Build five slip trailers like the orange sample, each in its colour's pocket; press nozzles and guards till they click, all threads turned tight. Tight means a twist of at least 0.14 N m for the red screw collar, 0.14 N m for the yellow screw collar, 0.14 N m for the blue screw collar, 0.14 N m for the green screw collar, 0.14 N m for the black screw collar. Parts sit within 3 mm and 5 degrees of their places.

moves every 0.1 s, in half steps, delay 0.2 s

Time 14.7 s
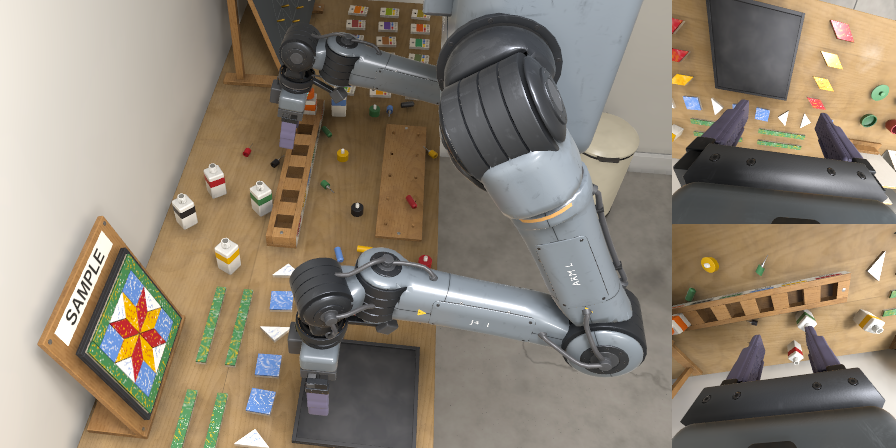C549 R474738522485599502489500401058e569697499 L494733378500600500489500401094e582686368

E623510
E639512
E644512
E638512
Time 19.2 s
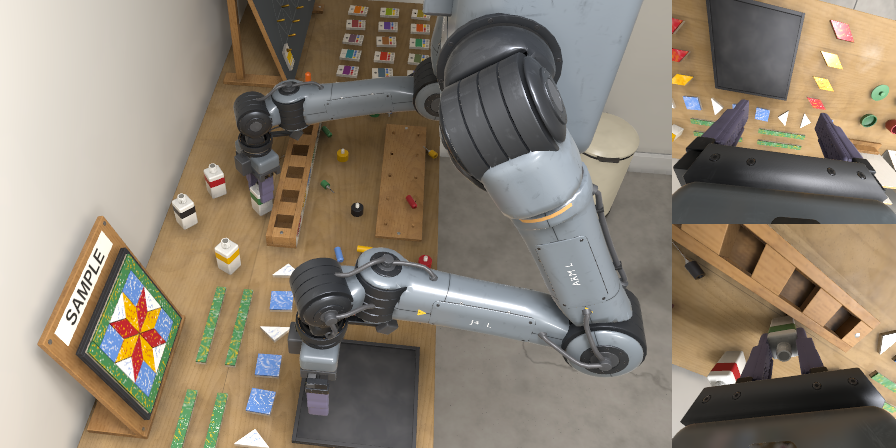C549 R458769512499600500561500421034e547698509 L494733378500600500489500401094e582686368

R549458558500428500500
R566488577500416498500
R566504577501426498500
R552508561502446500500
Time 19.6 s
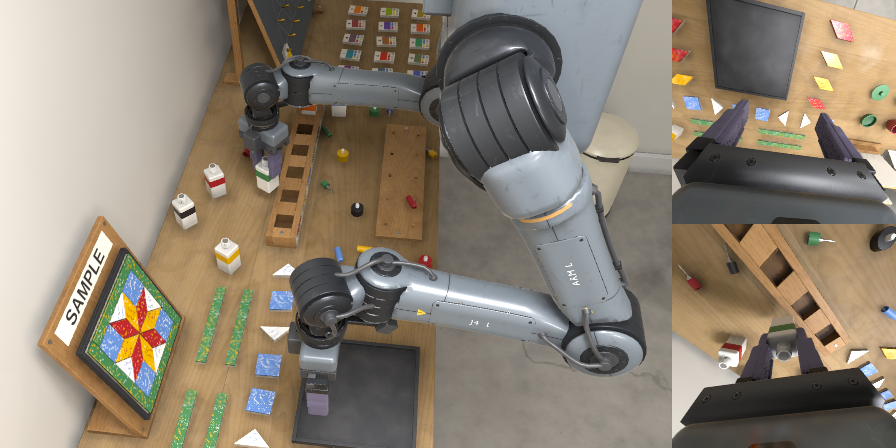C549 R464757519499600500585500447034e551698504 L494733378500600500489500401094e582686368

R532514538500470500500
R515516519500488500500
hold
R500502502
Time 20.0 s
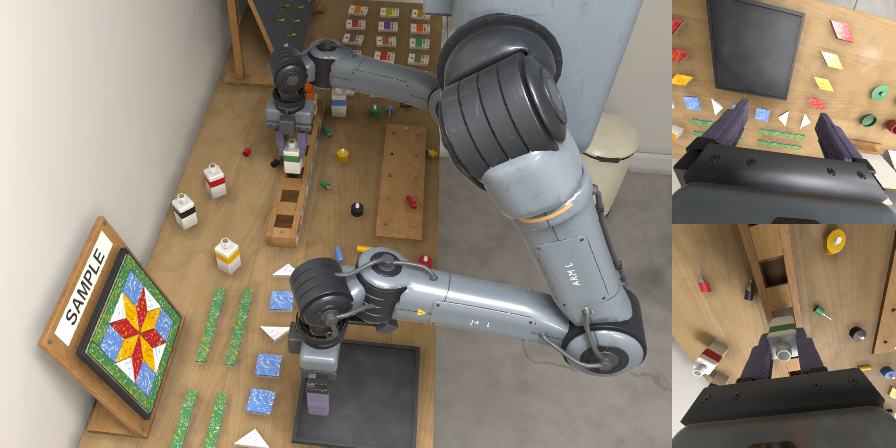C549 R475759532500600500599500487034e555698502 L494733378500600500489500401094e582686368

hold
hold
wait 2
R504504559
R510508609
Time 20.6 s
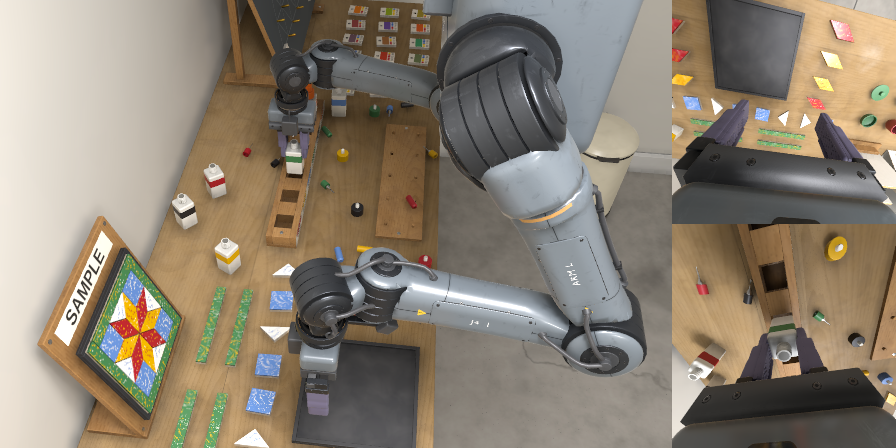C549 R476760533500600500599500489034e556698503 L494733378500600500489500401094e582686368

R509508597
R504510550
R502514518500500500500
R501512506
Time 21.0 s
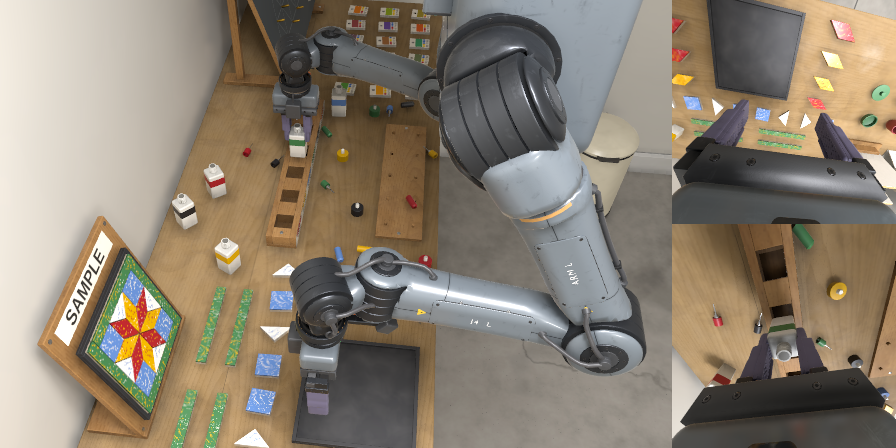C549 R477762550500600500599500489034e551698508 L494733378500600500489500401094e582686369

hold
hold
R500500500
hold
